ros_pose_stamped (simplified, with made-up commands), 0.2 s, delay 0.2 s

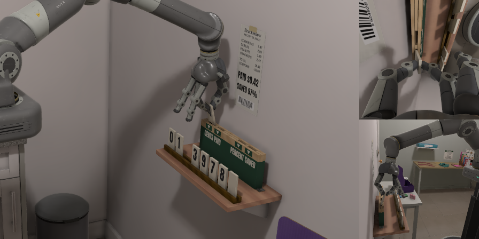R 794 20 1090, 17 10 -98, -98 12 -16, 3, tips 0 -14 175, 30 94 177, 0 12 177, -30 106 171. Camera -416 -1457 1734, 56 75 -35, 82 -58 6
pose: {position: {x: 0.7940, y: 0.0195, z: 1.0904}, orientation: {x: -0.662, y: 0.743, z: -0.020, w: 0.098}}
gripper: {position: 0.0026}
thumb: {thumb_x: 0.0000, thumb_y: -0.0144, thumb_z: 0.1751}
index: {index_x: 0.0303, index_y: 0.0945, index_z: 0.1767}
middle: {middle_x: 0.0000, middle_y: 0.0115, middle_z: 0.1768}
ring: {ring_x: -0.0303, ring_y: 0.1064, ring_z: 0.1714}

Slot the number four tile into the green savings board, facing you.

pose: {position: {x: 0.7948, y: 0.0189, z: 1.0844}, orientation: {x: -0.664, y: 0.741, z: -0.044, w: 0.093}}
gripper: {position: 0.0000}
thumb: {thumb_x: 0.0000, thumb_y: -0.0089, thumb_z: 0.1724}
index: {index_x: 0.0303, index_y: 0.0944, index_z: 0.1768}
middle: {middle_x: 0.0000, middle_y: 0.0035, middle_z: 0.1736}
ring: {ring_x: -0.0303, ring_y: 0.1083, ring_z: 0.1705}
